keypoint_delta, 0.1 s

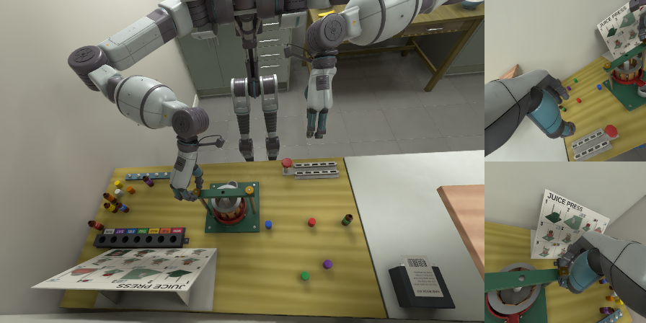R -250 665 341, 1 100 0, -56 0 -83, 17, tips 21 38 153, 34 77 154, 9 73 153. L 158 547 496, 0 100 -1, 3 1 100, 59, tips 21 -18 153, 34 -98 155, 9 -98 155. Base. Camera 899, -10 82 56, 99 13 0

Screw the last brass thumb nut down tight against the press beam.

R503501497492500490509501514t506526491i498485495m500492497 L503502497500500505500500496t500500500i500500500m500501500
